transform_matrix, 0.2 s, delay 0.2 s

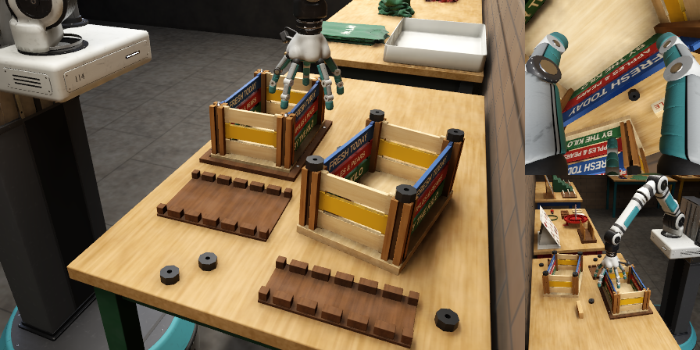R 560 283 152, 1 1 -100, 100 0 1, 158, tips 0 -90 146, 85 -28 147, 52 72 147, -53 72 147, -85 -27 146. Base. Camera 866 -762 558, -32 80 -51, 93 38 0
matrix: -0.004 1.000 0.010 0.560 1.000 0.004 0.008 0.283 0.008 0.010 -1.000 0.152; gripper: 0.158; thumb: 0.000 -0.090 0.146; index: 0.085 -0.028 0.147; middle: 0.052 0.072 0.147; ring: -0.053 0.072 0.147; little: -0.085 -0.027 0.146
base: 0.000 0.000 0.000

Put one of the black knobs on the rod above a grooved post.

matrix: 0.011 1.000 0.009 0.626 1.000 -0.011 0.007 0.285 0.007 0.009 -1.000 0.168; gripper: 0.133; thumb: 0.000 -0.074 0.147; index: 0.069 -0.023 0.147; middle: 0.043 0.059 0.147; ring: -0.043 0.059 0.147; little: -0.069 -0.022 0.147
